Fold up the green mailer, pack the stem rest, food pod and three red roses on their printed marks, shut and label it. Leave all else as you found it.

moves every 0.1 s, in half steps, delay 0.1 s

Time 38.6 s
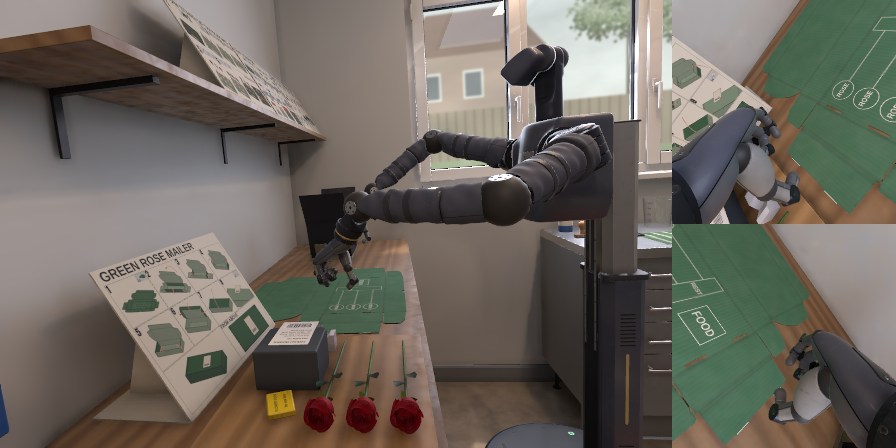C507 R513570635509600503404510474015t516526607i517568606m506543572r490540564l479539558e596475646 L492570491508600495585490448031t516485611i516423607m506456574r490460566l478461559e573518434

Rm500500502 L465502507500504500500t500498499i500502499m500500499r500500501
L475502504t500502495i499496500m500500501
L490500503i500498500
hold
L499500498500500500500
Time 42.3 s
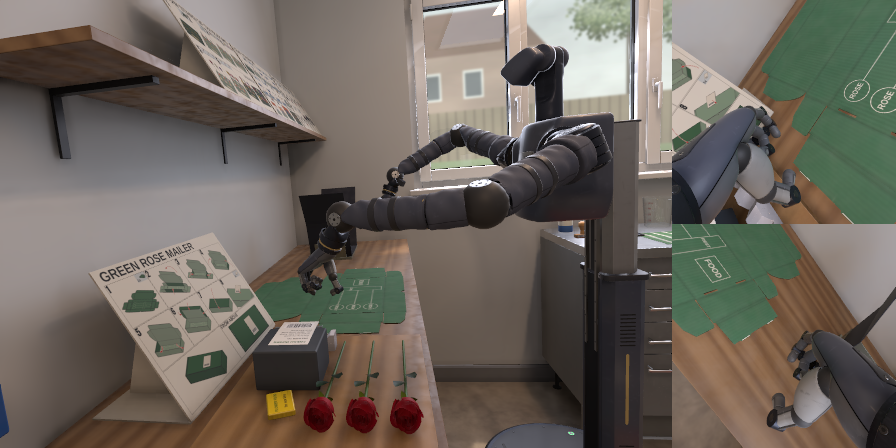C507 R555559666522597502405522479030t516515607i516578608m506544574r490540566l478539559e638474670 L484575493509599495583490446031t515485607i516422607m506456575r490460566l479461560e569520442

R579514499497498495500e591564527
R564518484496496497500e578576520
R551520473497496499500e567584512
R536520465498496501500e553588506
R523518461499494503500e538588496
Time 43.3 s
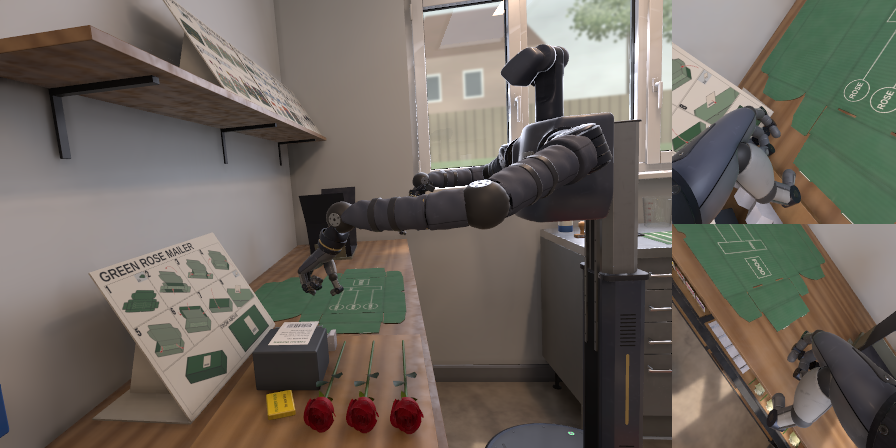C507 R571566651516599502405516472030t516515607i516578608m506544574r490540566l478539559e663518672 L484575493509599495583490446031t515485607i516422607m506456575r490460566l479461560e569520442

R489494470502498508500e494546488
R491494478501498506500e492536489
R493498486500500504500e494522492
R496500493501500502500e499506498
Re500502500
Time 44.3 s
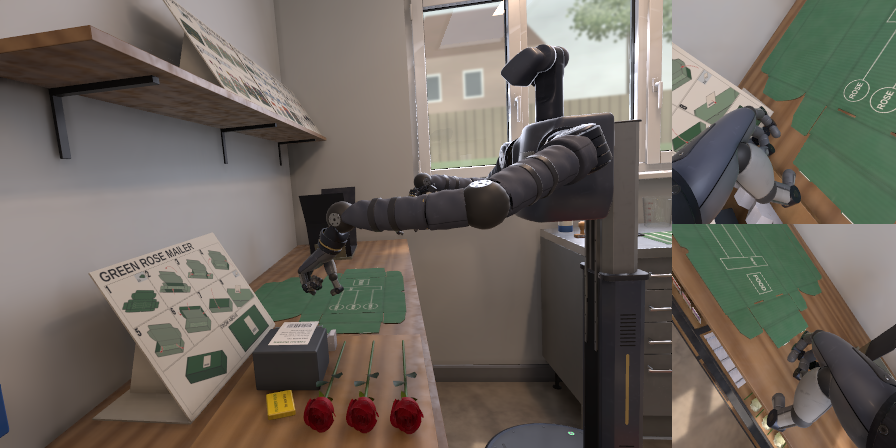C507 R561567644510599503405511471030t516515607i516578608m506544574r490540566l478539559e654531668 L485575493509599495583490446031t515485607i516422607m506456575r490460566l479461560e569520442

R404526489
R397526489
R396524487
R396526487
R394528488
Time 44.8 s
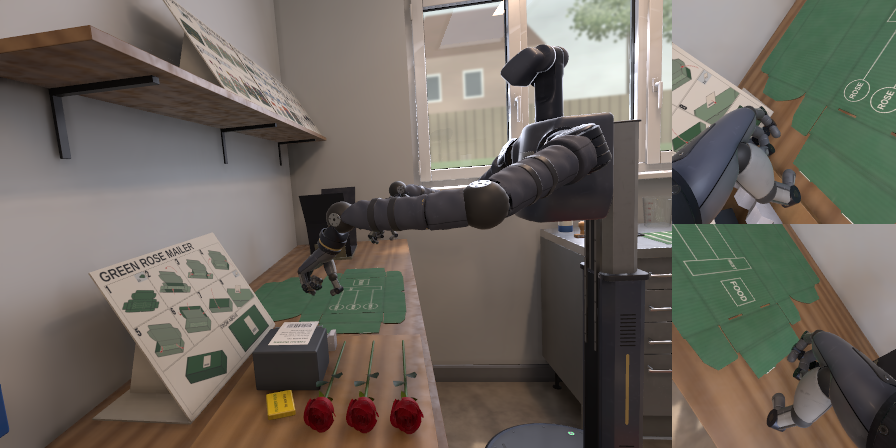C507 R533574640511599503405511471030t516515607i516578608m506544574r490540566l478539559e626542656 L484575493509599494583490446031t515485607i516422607m506456575r490460566l479461560e569520442

R396532491 L497510499
R402544499 L487534498
R411556506 L482556496
R416560508 L480564497
R428556509 L481558499
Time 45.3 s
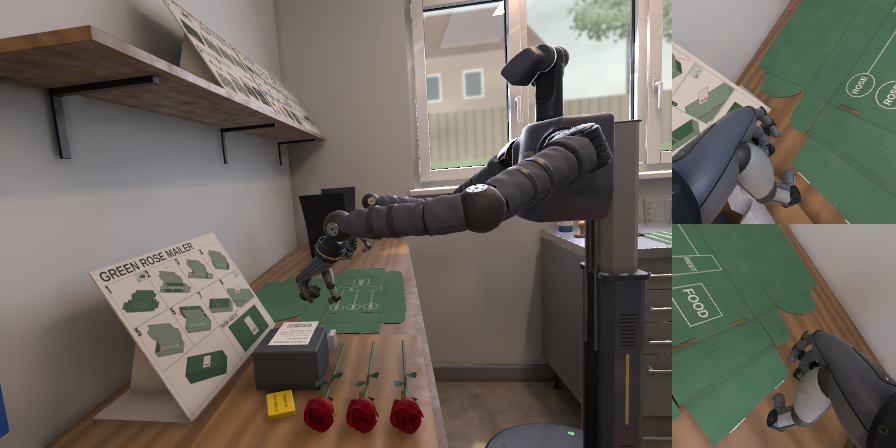C507 R506586640511599503405512471030t516515607i516578608m506544574r490540566l478539559e601539640 L481586492509599495583490446031t515485607i516422607m506456575r490460566l479461560e567524448

R458534506 L490536498
L497510499498500501500
L502498499
R504502503
hold
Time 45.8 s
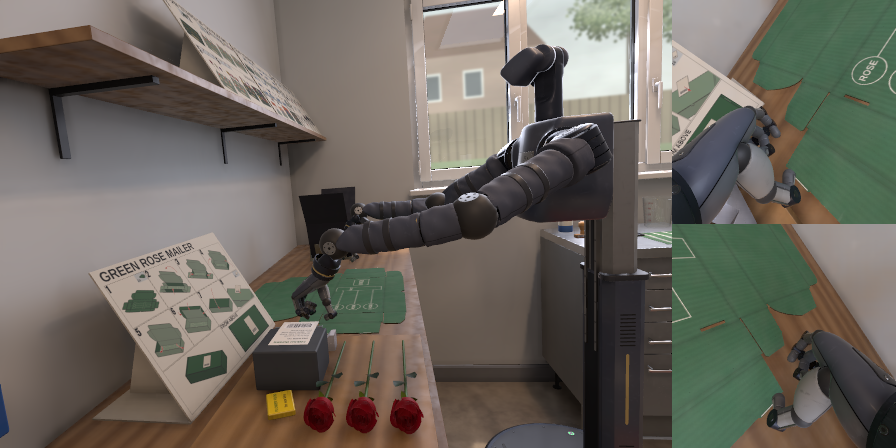C507 R501590640510599503405511471030t516515607i516578608m506544574r490540566l478539559e596537635 L480590492509599494583489446031t515485607i516422607m506456575r490460566l479461560e567526451

hold
hold
hold
R504514498 L503512501
R503528496 L503528501
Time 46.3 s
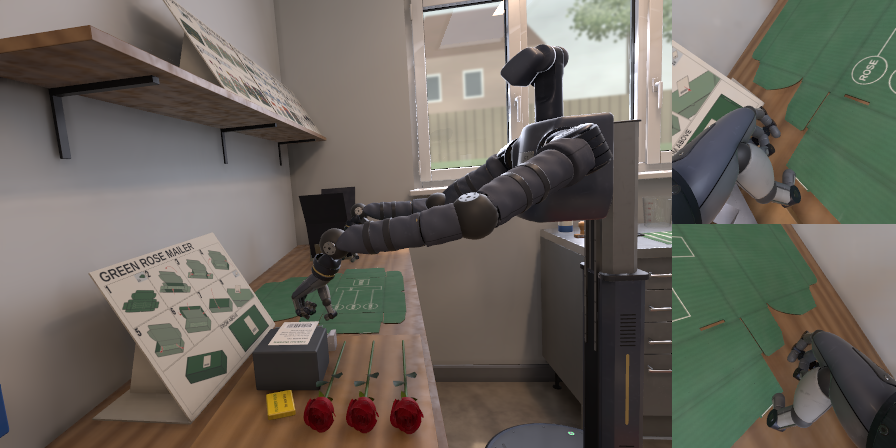C507 R500591640510599503405511471030t516515607i516578608m506544574r490540566l478539559e596537635 L479591492509599494583489446031t515485607i516422607m506456575r490460566l479461560e567527451

R500536496 L501536502
R500532496 L503532501
R509520491 L513518507e503502494
R518506484 L522506511
R533504485i500501501 L533502512
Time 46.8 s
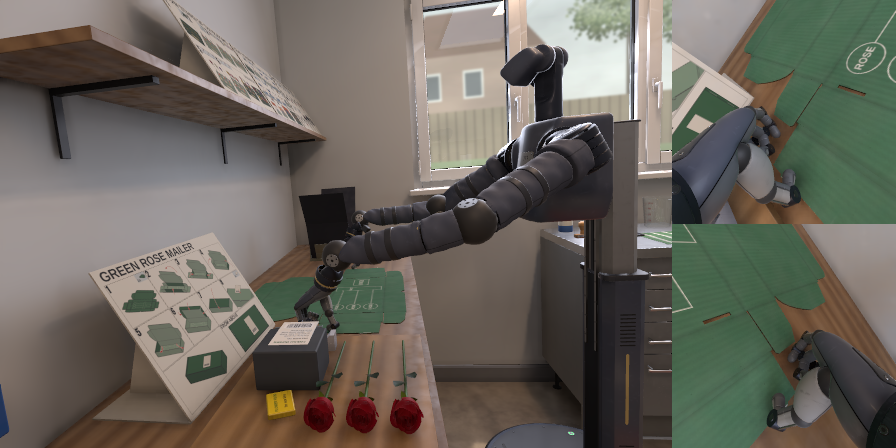C507 R501597638510599503405510471030t516515607i516578607m506544574r490540566l478539559e598541634 L481598493509599494583489446031t515485607i516422607m506456575r490460566l479461560e568529451

R545504490 L544502511
R557504497 L557502509i500500501
R569504502 L567502508
R575504506 L573502507
R575504506 L574502508i500500501
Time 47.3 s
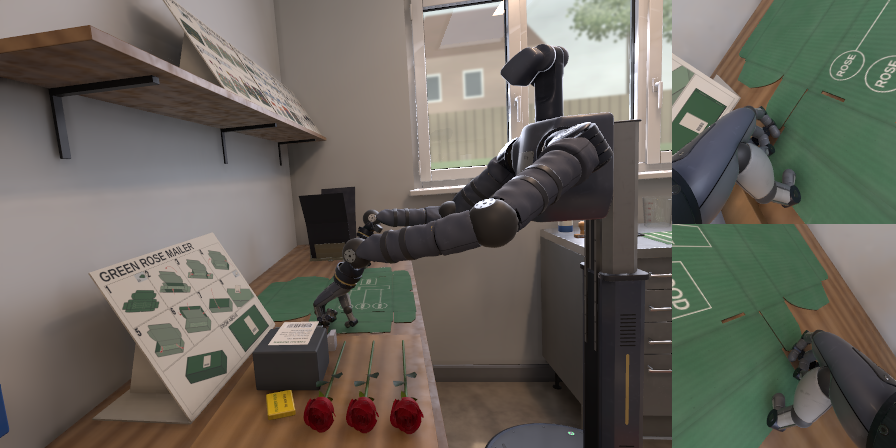C507 R518597637509600503405510471031t516515607i516579607m506544574r490540566l478539559e615549644 L498598496508600494584490446031t515485607i516421607m506456575r490460566l479461560e575529438

R573504507 L573502507
R573504507 L573502507e527494461
R575504506 L572504508e526492464
R573504507 L572504508i500501500
R565504507 L564504505
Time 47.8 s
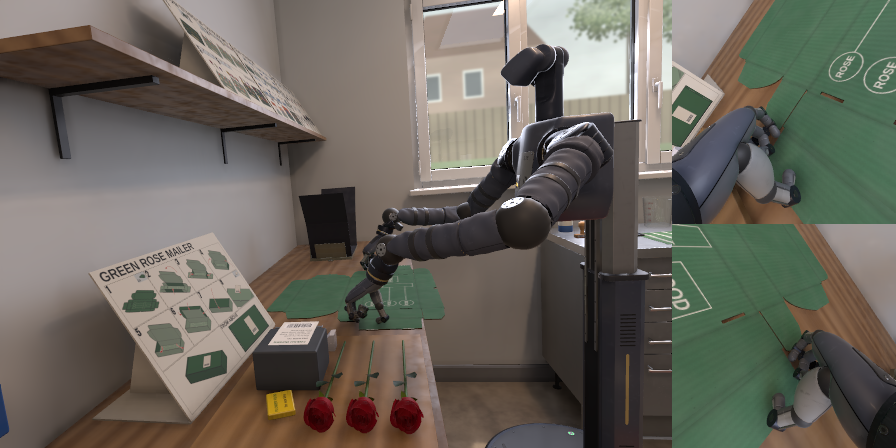C507 R537597639509600503405510471031t516515607i516579607m506544574r490540566l478539559e634550653 L517598498508600494584490446031t515485607i516421608m506456575r490460566l479461560e583528427

R554504503i500499501 L552504504
R542504503 L540502504
R533504503 L531502504
R522504502 L516504501
hold
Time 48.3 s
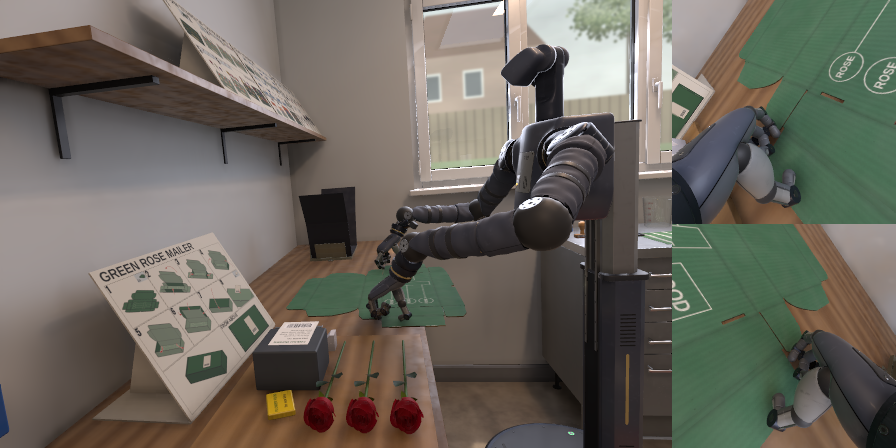C507 R547597640509600503405510471031t516515607i516579608m506544574r490540566l478539559e644548657 L527598499508600494584490446031t515485607i516421608m506456575r490460566l479461560e588529423

hold
Ri500499500 L500502500
R496502502 L496500500i500501501
R473488505500504500500 L472486499500498500500
R445474506500508500500 L443472498500494500500
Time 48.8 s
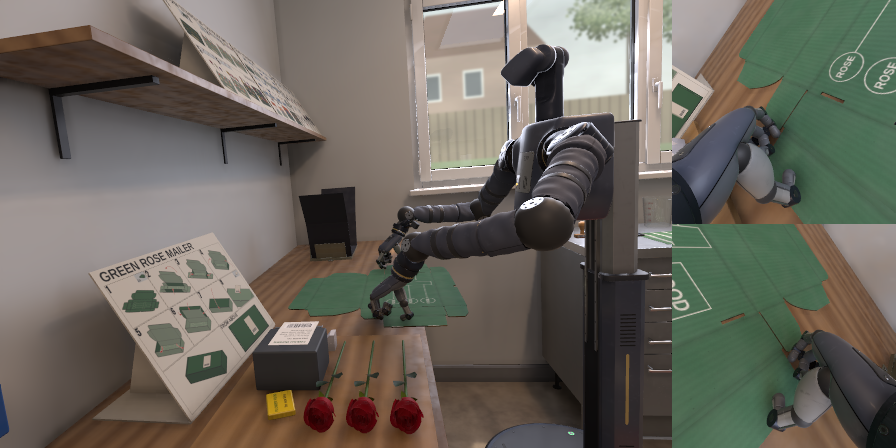C507 R546597640510599503405510471030t516515607i516578608m506544574r490540566l478539559e642548656 L527597499509599494584490446031t515485607i516422608m506456575r490460566l479461560e587528424

R422478502500512500500 L421476510500488500500
R410490497501516502500 L415492522501484502500i500499499
R408498496499518503500i500501500 L412498530502482504500
R408498496500518504500 L413496532500482504500e454504567
R410496495502518504500 L415496531499482503500e454500572
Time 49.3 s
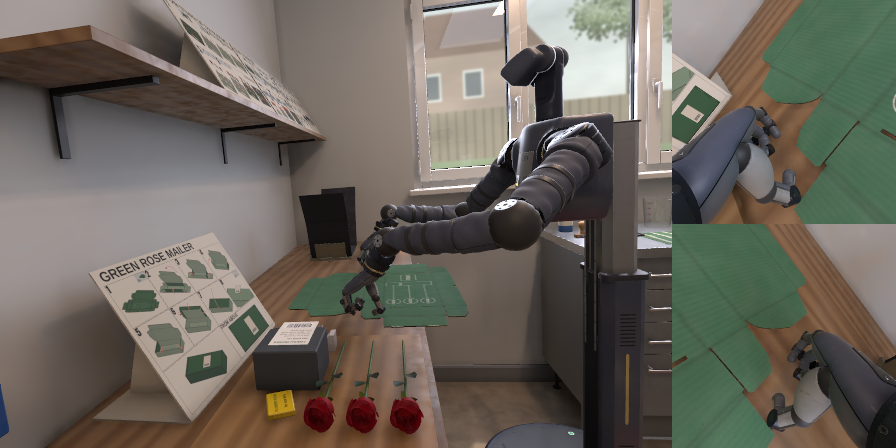C507 R524593640509600501402509485030t516515607i516578608m506544574r490540566l478539559e620549647 L505593504508600497590491458031t515485607i516422607m506456575r490460566l479461560e575530438

R411498494502516504500 L416498530501482502500e458502576
R421506492502512504500 L425506530502486504500e465506575
R435514489501508502500 L440514527500492504500e473502566
R459520490501504502500 L464520521499496503500e484506551
R480522492 L483522516
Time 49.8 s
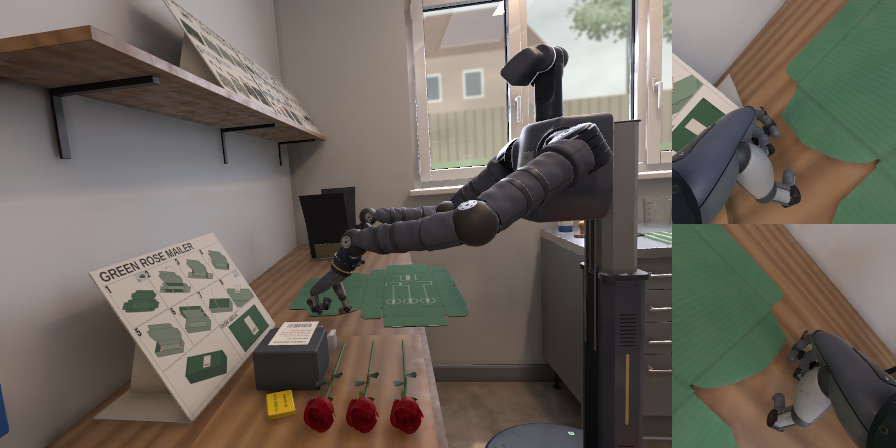C507 R502595637508600500400508496031t516515607i516579608m506544574r490540566l478539559e602545635 L485595512507600498595492469031t515485607i516421607m506456575r490460566l479461560e566530457

R495514496
L501504502
R502502499
hold
hold
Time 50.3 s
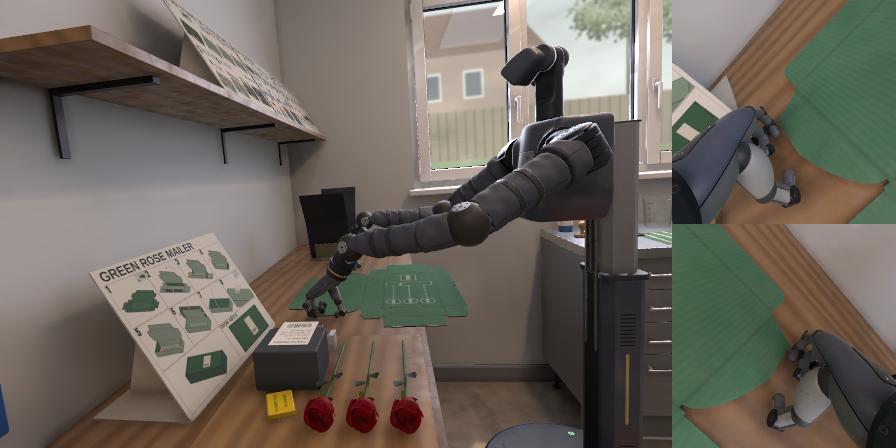C507 R501597637507600500400507496031t516515607i516578607m506544574r490540566l478539559e601545634 L484598513507600498595493469031t515485607i516421607m506456575r490460566l479461560e566531459

hold
R499502494 L500500504
R499502489 L501500511
R499502485 L503500514
R498500488 L502498512
R499494489 L501492511
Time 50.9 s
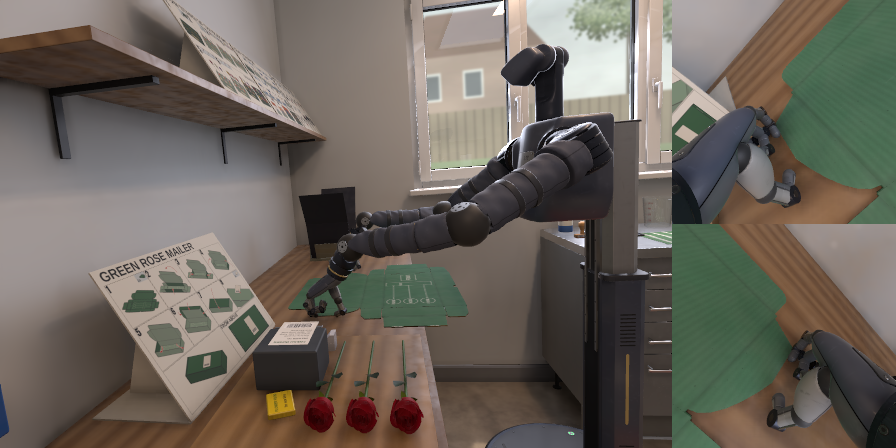C507 R501597635507600500400507497030t516515607i516578607m506544574r490540566l478539559e601546633 L484598515507600497595493470031t515485607i516422607m506456575r490460566l479461560e566532460

R499488489 L503486510
R497482490 L501480511
R496476488 L502478512
R496472484 L505474518
R495470478498498501500 L506470524
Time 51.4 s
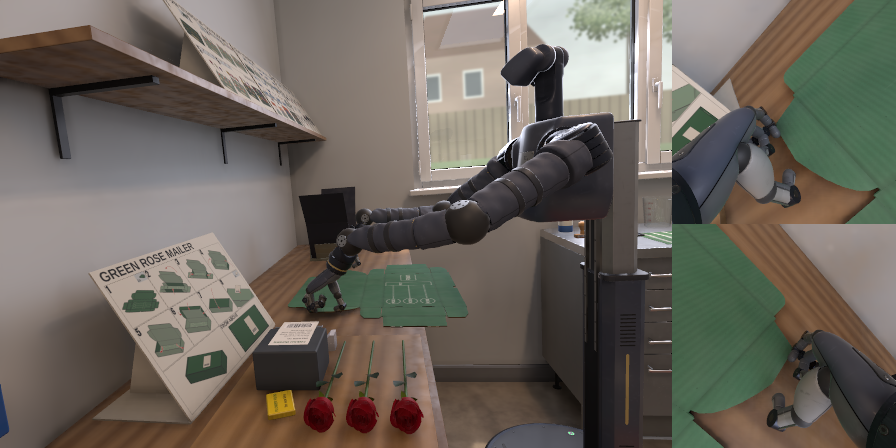C507 R501593634508600501400508498031t516515607i516579608m506544574r490540566l478539559e601545634 L484593515507600497595492471031t515485607i516422607m506456575r490460566l479461560e565530459

R495468469 L506468533
R494470467 L505470536
R494474471 L504476529
R494480467 L506482533
R495488464 L505488536
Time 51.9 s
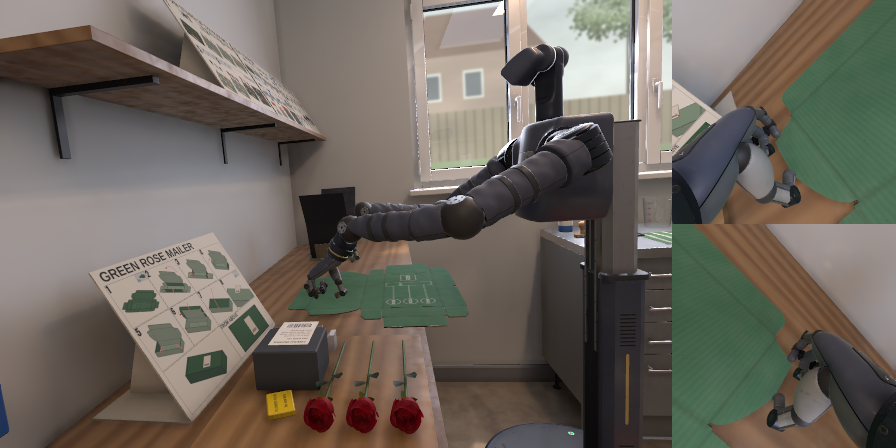C507 R499586625507600500400507497031t516515607i516579608m506544574r490540566l478539559e599544632 L485586524507600498595493469031t515485607i516421607m506456575r490460566l479461560e564528463

R494496463 L506496537
R495502464 L505502536
R497508463 L505508536e495498525
R496516466 L506514533
R495520469 L505520531
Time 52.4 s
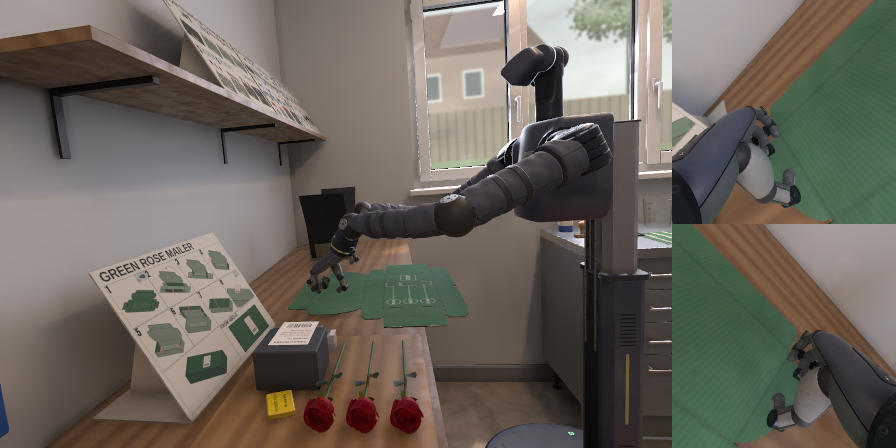C507 R498588614507600500400507496031t516515607i516579608m506544574r490540566l478539559e597546628 L487588535507600498595493469031t515485607i516421607m506456575r490460566l479461560e562528470

R497526472 L505528527
R498530479 L505530522
R498530483 L502530517
R498528488 L501528511
R500518496 L503518505
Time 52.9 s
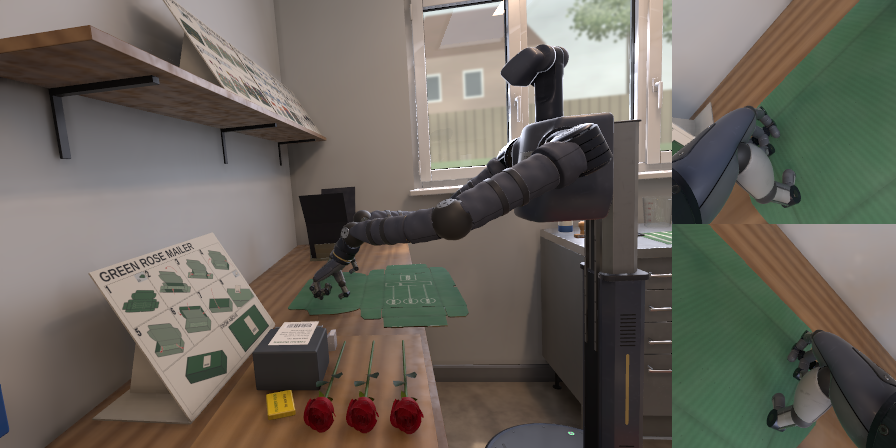C507 R497595610507600500400507496031t516515607i516579608m506544574r490540566l478539559e597548623 L488595540507600498595493469031t515485607i516421607m506456575r490460566l479461560e563531477

L501506502
R500500500
R500498500 L501496497
R501480506 L500480491
R504462516 L496464484
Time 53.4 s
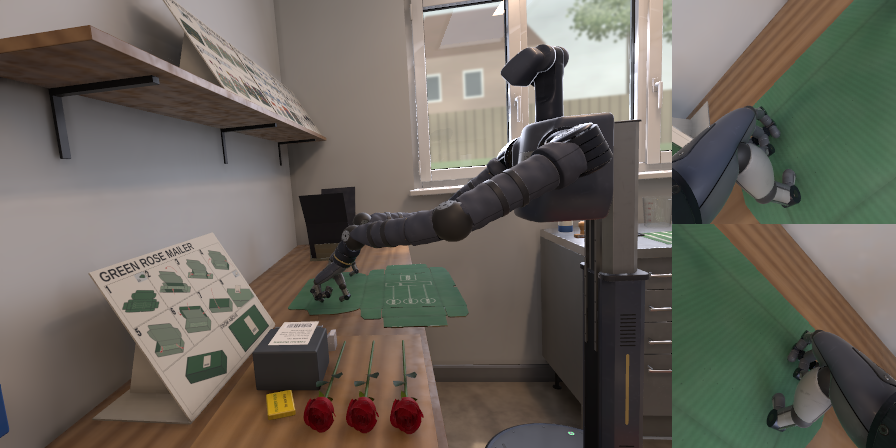C507 R497594610507600500400507496031t516515607i516579608m506544574r490540566l478539559e597548624 L488594540507600498595493469031t515485607i516421607m506456575r490460566l479461560e563531476

R505458527 L496458475
R506464533 L497464468
R507472539e506486529 L495474460
R505482545e509486529 L494482454
R507486544 L495484455
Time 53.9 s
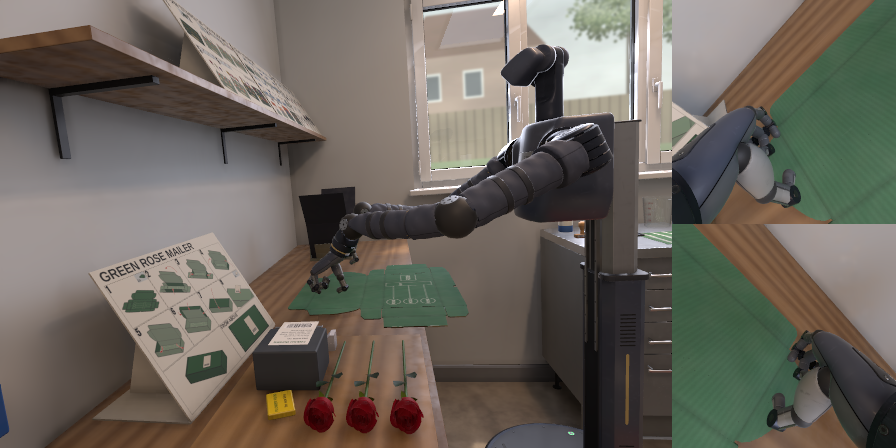C507 R499585620507600500400507497031t516515607i516579608m506544574r490540566l478539559e598545631 L486586530507600498595493469031t515485607i516421607m506456575r490460566l479461560e563528466

R512482541 L498482458e503486462
R519464533 L508466464
R523452522 L515452472
R515466510 L510464485
L504488495
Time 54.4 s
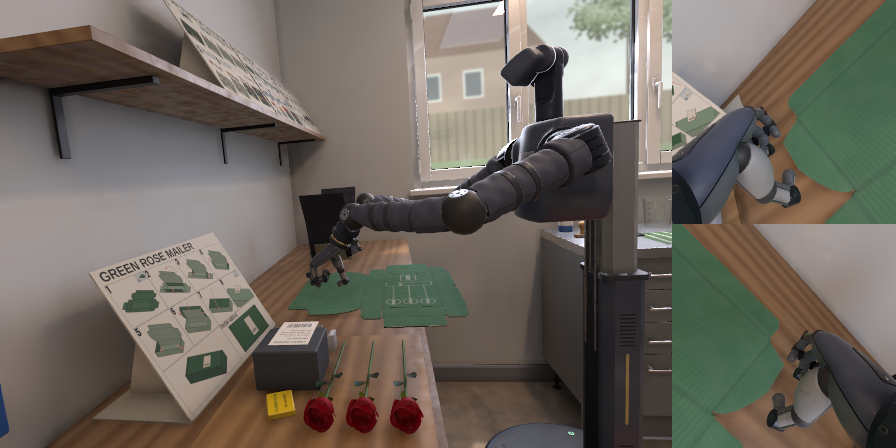C507 R503577627507600500400507496031t516515607i516579608m506544574r490540566l478539559e601543637 L488577521506600498595493469031t515485607i516421607m506456575r490460566l479461560e564524457

R498500501
hold
R500500500
hold
hold
